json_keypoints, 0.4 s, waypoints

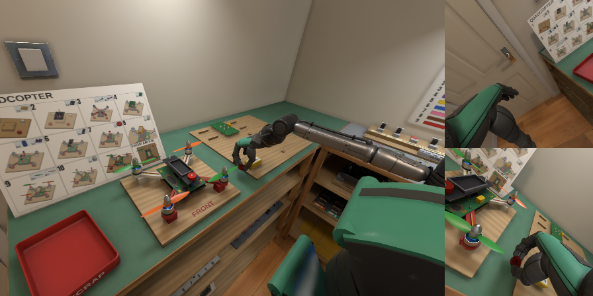R 413 -514 919, -1 1 -100, 100 -4 -1, 16, tips 15 31 124, 24 63 125, 6 62 125, -10 43 55, -22 42 50. L 432 286 1086, 1 0 -100, -100 1 -1, 96, tips 15 12 123, 21 -106 124, 4 -106 125, -13 -107 122, -28 -104 102. Base. Head -46 26. Camera 127 -66 1304, 56 -64 -52, -71 -70 10
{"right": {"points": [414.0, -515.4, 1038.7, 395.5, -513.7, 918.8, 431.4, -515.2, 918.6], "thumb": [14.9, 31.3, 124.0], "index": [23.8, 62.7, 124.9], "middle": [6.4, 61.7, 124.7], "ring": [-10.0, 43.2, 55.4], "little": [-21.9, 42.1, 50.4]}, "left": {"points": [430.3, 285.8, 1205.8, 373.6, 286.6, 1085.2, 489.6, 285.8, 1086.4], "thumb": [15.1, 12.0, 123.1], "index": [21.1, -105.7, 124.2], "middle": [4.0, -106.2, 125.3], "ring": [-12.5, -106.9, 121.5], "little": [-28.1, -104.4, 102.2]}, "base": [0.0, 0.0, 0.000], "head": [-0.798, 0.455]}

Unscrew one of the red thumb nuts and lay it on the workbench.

{"right": {"points": [413.9, -514.9, 1000.1, 402.9, -513.9, 880.2, 424.0, -514.7, 880.1], "thumb": [17.6, 47.9, 118.5], "index": [21.8, 52.3, 121.5], "middle": [5.5, 55.1, 122.3], "ring": [-10.2, 42.6, 55.9], "little": [-21.5, 42.1, 50.4]}, "left": {"points": [430.6, 285.9, 1205.7, 373.9, 286.7, 1085.1, 489.9, 285.9, 1086.3]}, "base": [0.1, 0.1, 0.000], "head": [-0.796, 0.455]}
